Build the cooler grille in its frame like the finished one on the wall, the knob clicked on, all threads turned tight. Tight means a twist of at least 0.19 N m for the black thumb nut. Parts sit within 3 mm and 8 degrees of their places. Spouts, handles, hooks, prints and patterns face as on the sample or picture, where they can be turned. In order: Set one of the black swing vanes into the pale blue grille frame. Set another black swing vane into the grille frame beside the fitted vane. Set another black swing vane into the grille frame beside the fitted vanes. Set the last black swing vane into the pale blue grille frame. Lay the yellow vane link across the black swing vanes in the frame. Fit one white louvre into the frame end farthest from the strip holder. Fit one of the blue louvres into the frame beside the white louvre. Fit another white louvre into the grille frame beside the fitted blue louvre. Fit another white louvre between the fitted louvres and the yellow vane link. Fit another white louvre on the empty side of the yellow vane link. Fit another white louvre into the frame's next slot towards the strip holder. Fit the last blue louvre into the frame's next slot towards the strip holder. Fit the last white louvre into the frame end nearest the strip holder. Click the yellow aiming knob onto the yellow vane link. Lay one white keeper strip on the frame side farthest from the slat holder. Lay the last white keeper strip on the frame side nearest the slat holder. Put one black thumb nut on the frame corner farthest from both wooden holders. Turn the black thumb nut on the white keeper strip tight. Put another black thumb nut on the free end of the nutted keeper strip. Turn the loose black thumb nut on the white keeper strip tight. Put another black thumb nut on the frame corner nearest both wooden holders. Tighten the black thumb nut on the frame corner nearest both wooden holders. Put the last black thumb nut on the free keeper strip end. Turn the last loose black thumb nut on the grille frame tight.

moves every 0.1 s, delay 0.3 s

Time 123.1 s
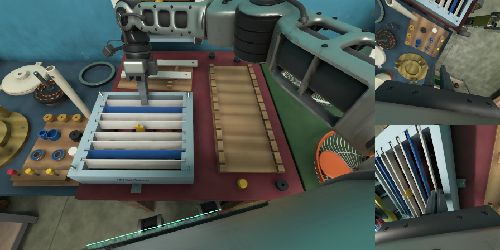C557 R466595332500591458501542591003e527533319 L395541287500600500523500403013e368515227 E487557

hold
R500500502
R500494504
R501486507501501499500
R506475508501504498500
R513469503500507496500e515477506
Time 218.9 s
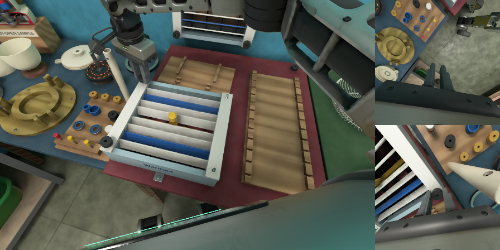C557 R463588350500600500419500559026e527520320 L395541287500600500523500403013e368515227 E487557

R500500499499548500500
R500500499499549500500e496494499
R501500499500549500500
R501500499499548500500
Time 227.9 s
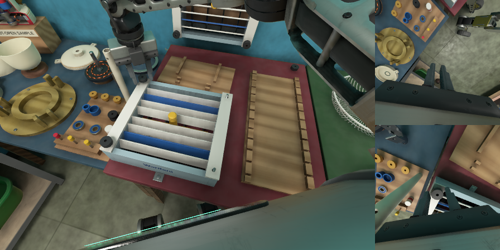C557 R463588350500600500592500538037e526515319 L395541287500600500523500403013e368515227 E487557

R500500500499453500500
R500500500500452500500
R500500501500452501500
R500500500500452501500
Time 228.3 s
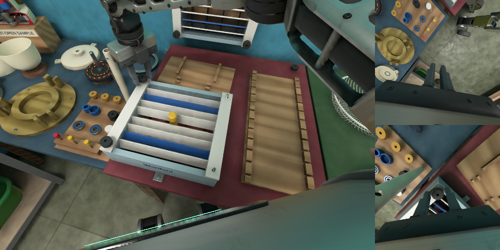C557 R463588350500600500567500574037e526517319 L395541287500600500523500403013e368515227 E487557

R500500500500452500500e500501500
R500500500500452500500
R500500500500452500500
R500501500500453500500
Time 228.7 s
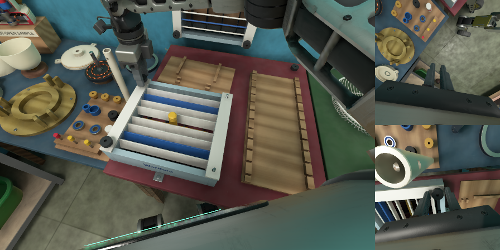C557 R463588350499600500504500600037e527518320 L395541287500600500523500403013e368515227 E487557

R500500500500456500463
R500500500500472500500
R501500499500489500500
hold
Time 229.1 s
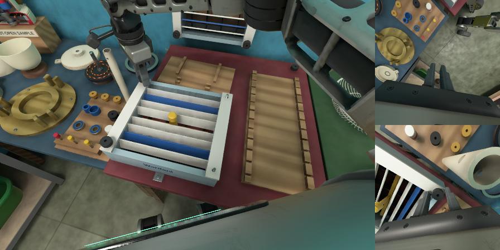C557 R463588350500600500439500579037e527519320 L395541287500600500523500403013e368515227 E487557

hold
R500500500500520500500
R500500500500539500500
R500500499500548500500
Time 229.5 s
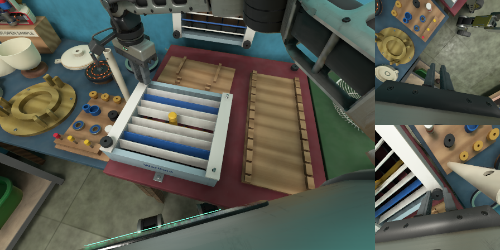C557 R463588350500600500421500561026e527520320 L395541287500600500523500403013e369515227 E487557

R501500499500548500500
R501500499500548500500e498494500
R501500499500548500500
R501500499500548500500
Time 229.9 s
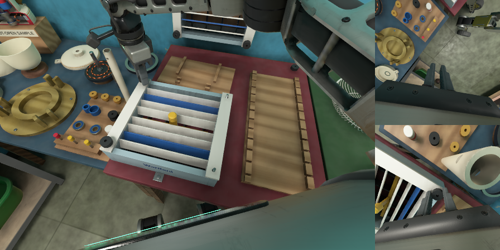C557 R463588350500600500455500589026e527520320 L395541287500600500523500403013e368515227 E487557

R501500499499548499500
R501500499499548500500
R501500499500548500500
R501500499499548499500
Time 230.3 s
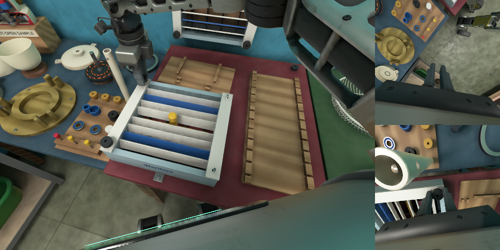C557 R463588350499600500523500597026e527518319 L395541287500600500523500403013e369515227 E487557

R501500499499545500511
R501500499499529500500
hold
R500500500500502500500
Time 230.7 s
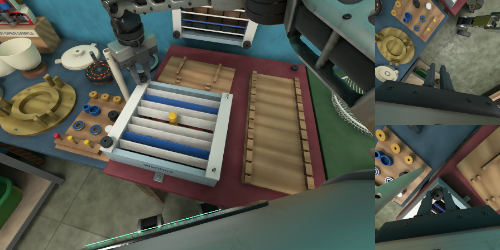C557 R463588350500600500580500560026e526517319 L395541287500600500523500403013e368515227 E487557

hold
hold
hold
hold
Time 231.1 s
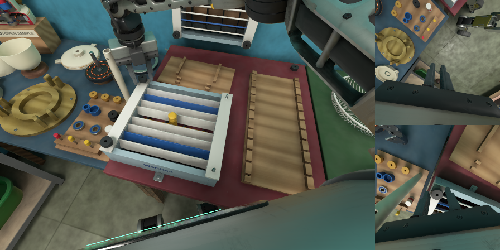C557 R463588350500600500593501537037e526516319 L395541287500600500523500403013e368515227 E487557

R500500500500480500500
R500500500500461500500
R500500500500453500500e500501500
R500500500500453500500
R500499500500452500500
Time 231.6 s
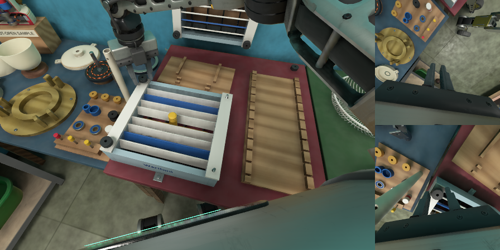C557 R463588350500600500584500554037e526516319 L395541287500600500523500403013e368515227 E487557

R500500500500452500500
R500500500500452500500
R500500500500452500500
R500500500500453500500
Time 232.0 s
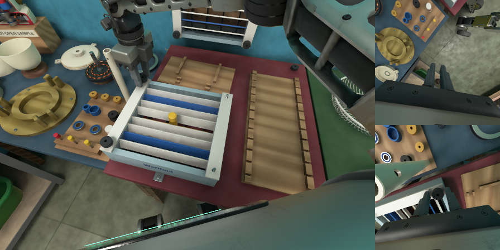C557 R463588350500600500530500595037e526517319 L395541287500600500523500403013e368515227 E487557

R500500500500453500500
R500500500500452500500
R500500500500455501463
R500500500500472501500
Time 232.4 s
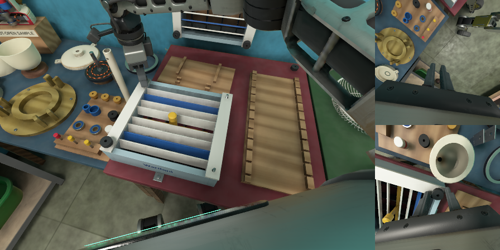C557 R463588350500600500462500593037e527519320 L395541287500600500523500403013e368515227 E487557

R500500500500490500500
hold
hold
hold
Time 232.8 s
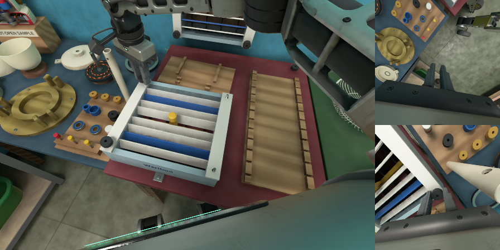C557 R463588350499600500422500562026e528520320 L395541287500600500523500403013e368515227 E487557

hold
R501500500500519499500
R501501500500538499500
R501501500499547499500e497494498
R501501499499548499500
R501501499499548499500
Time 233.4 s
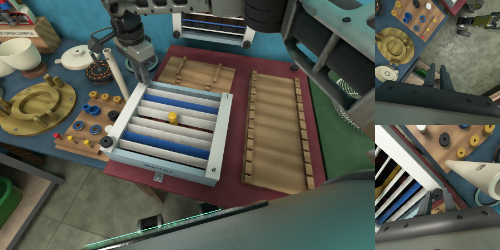C557 R463588350499600500434500575026e527520320 L395541287500600500523500403013e368515227 E487557

R501501499499548499500
R501501499499548500500
R501501499499548500500
R501501499499548500500
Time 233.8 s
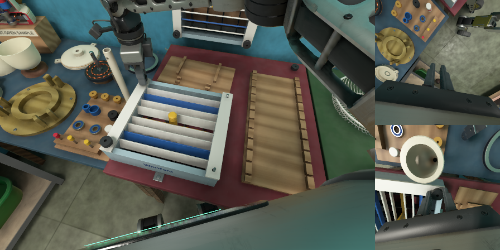C557 R463588350499600500498500600026e527517320 L395541287500600500523500403013e368515227 E487557

R501501499499548500500
R501501499499548500500
R501501499499545500511
R500501499499529500500
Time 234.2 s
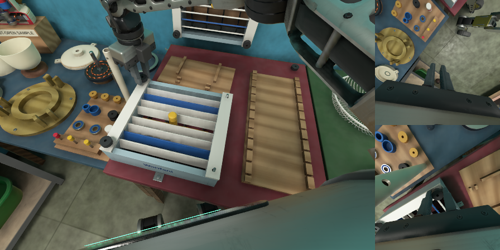C557 R463588351500600501563500578026e526516319 L395541287500600500523500403013e369515227 E487557

hold
hold
R500499500
hold
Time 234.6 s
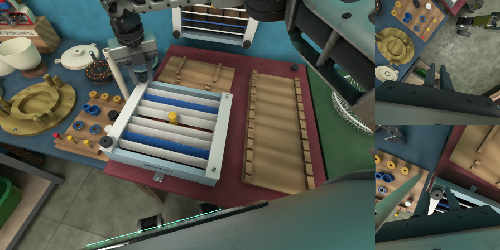C557 R463588350500600500593500536037e525515319 L395541287500600500523500403013e368515227 E487557

hold
R500500500
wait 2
R500500500500481500500
R500500500500462500500
R500500500500453500500
R500500500500452500500
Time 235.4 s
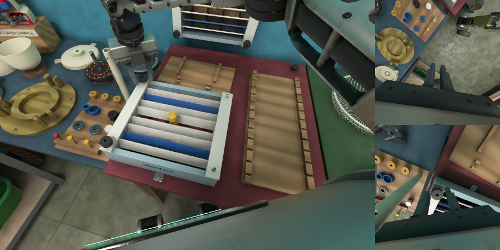C557 R463588350500600500592500539037e526515319 L395541287500600500523500403013e368515227 E487557

R500500500500452500500
R500501500500452500500
R500500500500452501500
R500500500500453500500
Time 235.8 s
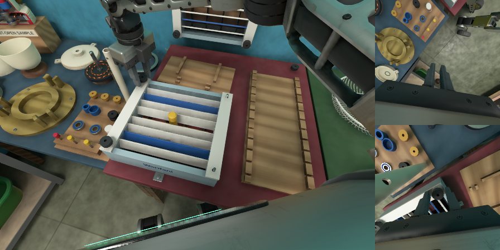C557 R463588350500600500547500588037e526517319 L395541287500600500523500403013e368515227 E487557

R500500500500453500500
R500501500500452500500
R500500500500452500500e500500500
R500500500500455500463
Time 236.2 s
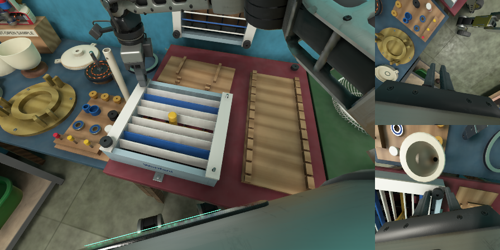C557 R463588350500600500480500598037e527519320 L395541287500600500523500403013e368515227 E487557

R499499500500472500500
R500500500500490500500
hold
hold
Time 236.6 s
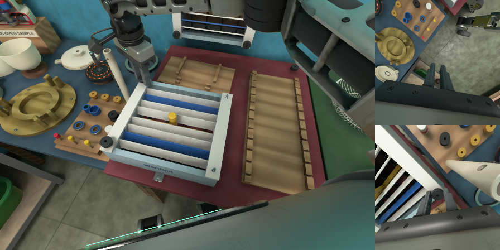C557 R463588350500600500424500565026e527520320 L395541287500600500523500403013e368515227 E487557

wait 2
R500500499499522500500
R500500499499544500500
R500500499499554500500
R500500499499555500500
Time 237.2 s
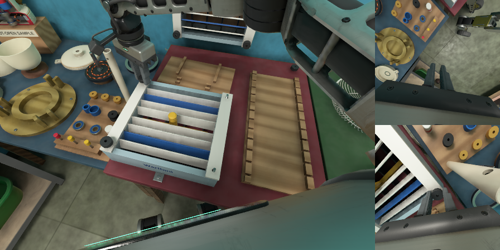C557 R463588350500600500424500565026e527520320 L395541287500600500523500403013e368515227 E487557

R500500499499555500500
R500500499499554500500
R501500499499554500500e498494499
R500501499499555500500
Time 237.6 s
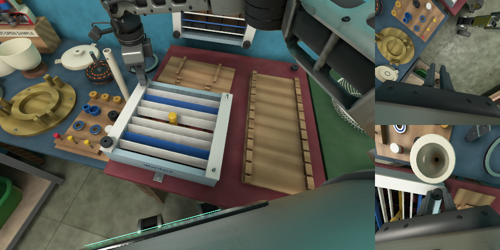C557 R463588350500600500492500600026e527519320 L395541287500600500523500403013e368515227 E487557

R500501499499555500500
R500501499499551500512
R500501499499533500500
R501500500500513500500
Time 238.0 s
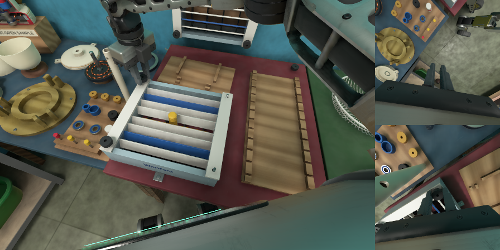C557 R463588351500600500565500576026e526517319 L395541287500600500523500403013e368515227 E487557

hold
R500499501
hold
hold
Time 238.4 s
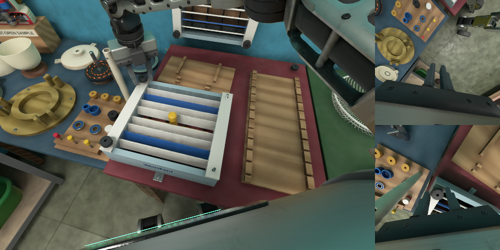C557 R463588350500600500590500544038e526516319 L395541287500600500523500403013e368515227 E487557

R500500500500478500500
R500500500500457501500
R501500500500447500500
R501501500500446500500
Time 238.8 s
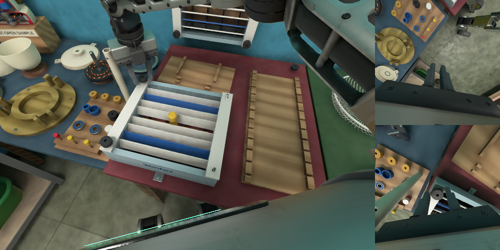C557 R463588350500600500588500547038e526516319 L395541287500600500523500403013e368515227 E487557

R500500500500446500500
R500500500500447500500
R500500500500446500500
R500501500500450500462
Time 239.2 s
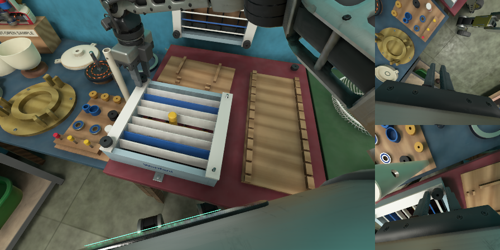C557 R463588350500600500531500595038e527518319 L395541287500600500523500403013e368515227 E487557

R500500500500468500500
hold
hold
hold
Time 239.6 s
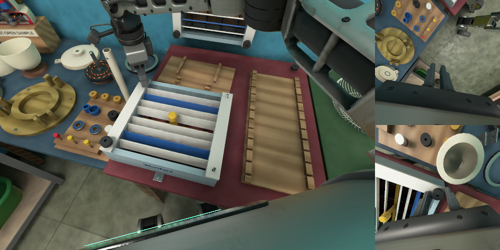C557 R463588351500600500460500592027e527519320 L395541287500600500523500403013e368515227 E487557

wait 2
R500500499499522500500
R500500499499544500500e497494499
R500500499499555500500
R500500499500555500500
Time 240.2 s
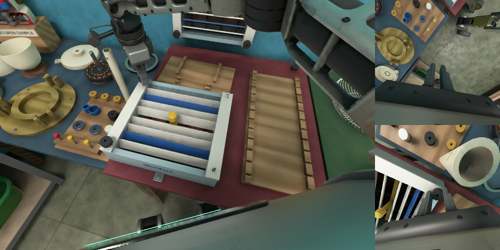C557 R463588350500600500458500591026e527520320 L395541287500600500523500403013e368515227 E487557

R500500499500555500500
R500500499499555500500
R500500499500555500500
R500500500500551500511
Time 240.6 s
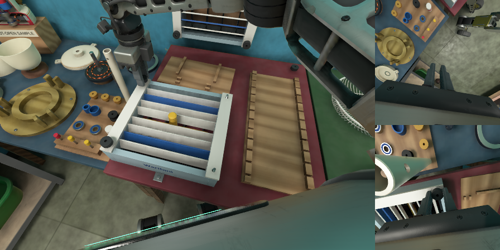C557 R463589350500600500534500594026e526518319 L395541287500600500523500403013e368515227 E487557

R500500500500533500500
hold
hold
hold
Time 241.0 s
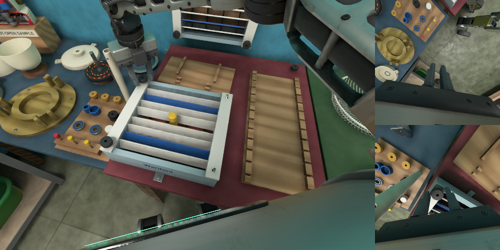C557 R463589350500600500589500546037e526516319 L395541287500600500523500403013e368515227 E487557

R500500500500481500500
R500500500500461500500
R500500500500453500500
R500500500500452500500
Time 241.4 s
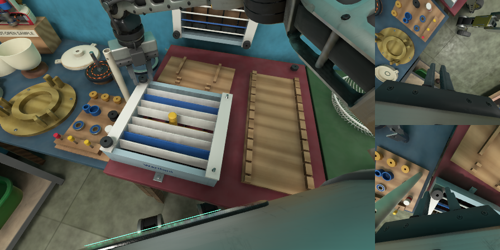C557 R463589350500600500590500544037e526516319 L395541287500600500523500403013e368515227 E487557

R500500500500452500500
R500500500499452500500
R500500500500453500500
R500500500500453501500
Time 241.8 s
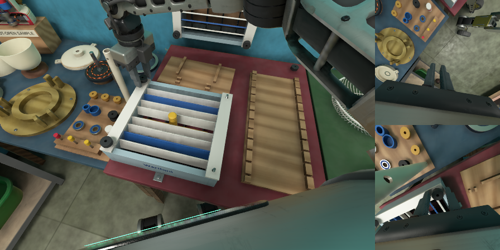C557 R463589350500600500542500591037e526518319 L395541287500600500523500403013e368515227 E487557

R500500500500452501500
R500500500500452500500
R500500500500452500500
R500500500500455500463
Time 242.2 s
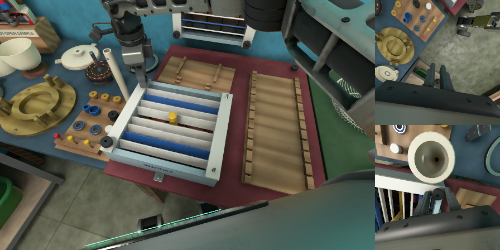C557 R463589350500600500474500597037e527519320 L395541287500600500523500403013e368515227 E487557

R500500500500472500500
hold
hold
R500500499500500500500
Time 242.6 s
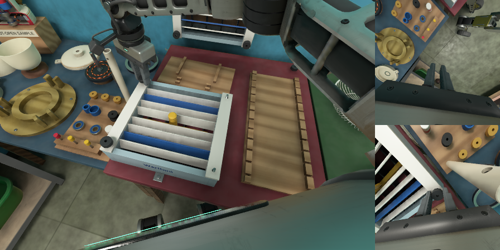C557 R463589350500600500421500561026e527521320 L395541287500600500523500403013e368515227 E487557

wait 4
R500500499500519500500e499494499
R500500499500539500500
R500500499500548500500
R500500499500546500500
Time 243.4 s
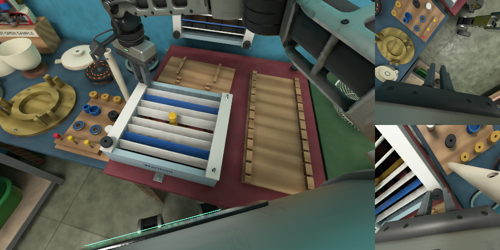C557 R463589350500600500420500560026e527521320 L395541287500600500523500403013e368515227 E487557

R500500499500535500500
R500500499499524500500
R500500499499518500500
R500500499499516500500
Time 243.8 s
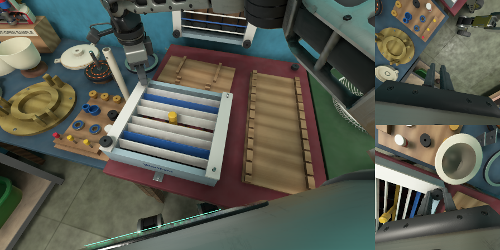C557 R463588350500600500472500596026e527518320 L395540287500600500523500403013e368515227 E487557

R500500499499516500500
R500500499499516500500
R500500499499516500500
R500500499499516500500
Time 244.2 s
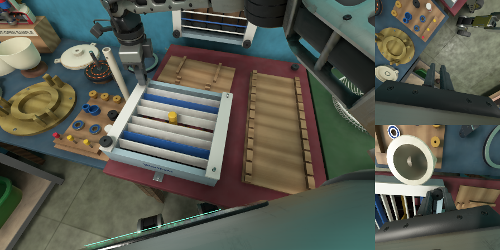C557 R463588350500600500498500600026e527518320 L395540287500600500523500403013e368515227 E487557

R500500499499516500500
R500500499499516500500
R500500499499515500500
R500500499499517500500
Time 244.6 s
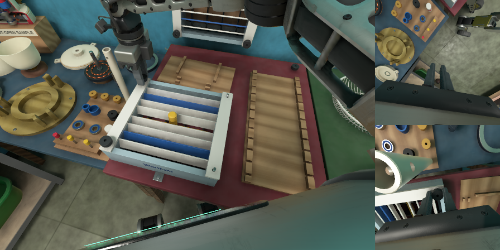C557 R463588350500600500522500598026e527517319 L395540287500600500523500403013e368515227 E487557

R500500499499529500500
R500500499499539500500
R500500499499533500500
R500500499499523500500
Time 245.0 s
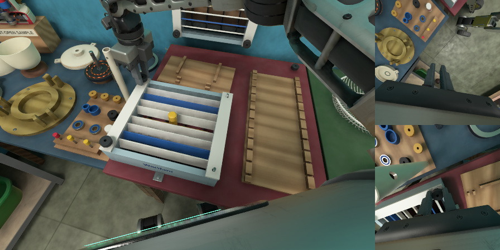C557 R463588350500600500547500588026e526517319 L395540287500600500523500403013e368515227 E487557

R500500499499517500500
R500500499499516500500
R500500499499516500500
R500500499499515500511
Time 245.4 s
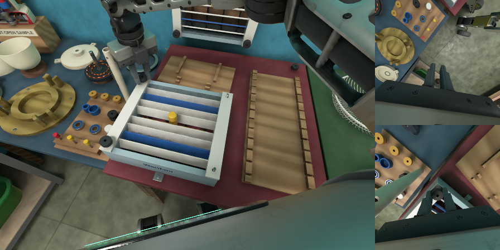C557 R463588350500600500580500560026e526516319 L395540287500600500523500403013e368515227 E487557

R500500499499509500500
hold
hold
hold
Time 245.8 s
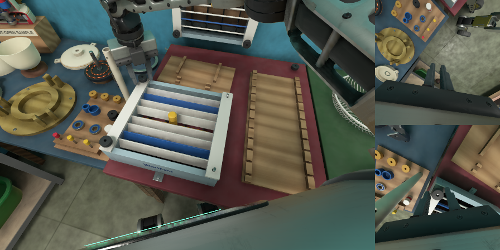C557 R463588350500600500591500542037e526516319 L395540287500600500523500403013e368515227 E487557

hold
hold
R501500500500481500500
R501500500500461500500
R500500500500453500500
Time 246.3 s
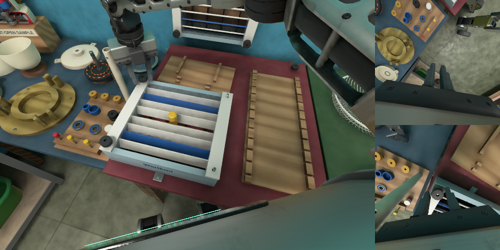C557 R463588350500600500591500541037e526516319 L395540287500600500523500403013e368515227 E487557

R499500500500453500500
R500500501500452501500
R500500500500452501500e501500501
R500500500500452500500
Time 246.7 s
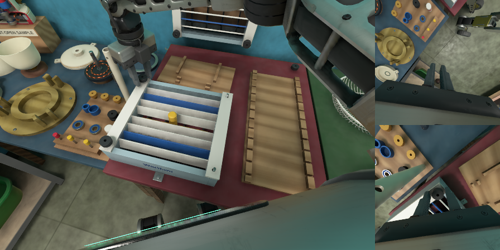C557 R463588350500600499558500581037e526517319 L395540287500600500523500403013e368515227 E487557

R500500500500452500500
R500501500500452500500
R500500500500453500500
R500500500500453500500
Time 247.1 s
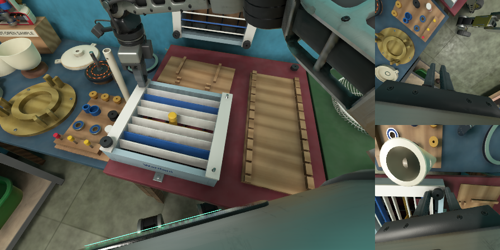C557 R463588350500600499492501600037e526518320 L395541287500600500523500403013e368515227 E487557

R500500500500455501463
R500500500500471501500
hold
hold
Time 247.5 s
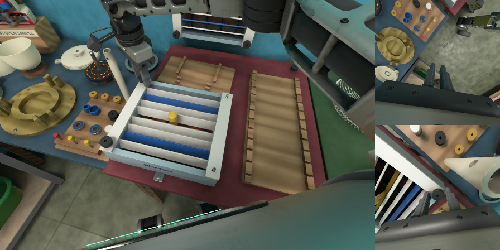C557 R463589350500600499430501572037e527520320 L395541287500600500523500403013e368515227 E487557

hold
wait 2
R501500500500519499500
R501500500500539499500
R501500500500548499500
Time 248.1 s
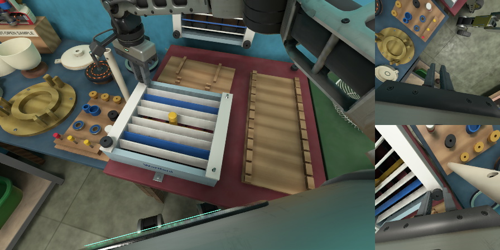C557 R463589350499600500419500559026e527520320 L395541287500600500523500403013e368515227 E487557

R501500499500548499500
R501500499500548499500
R501500499499548499500e496495499
R501500499499548499500
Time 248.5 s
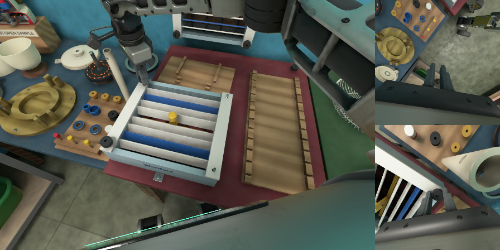C557 R463589350499600500453500588026e527520320 L395541287500600500523500403013e368515227 E487557

R501500499499548499500
R501500499499548499500
R501500499499548500500
R501500499499548500500
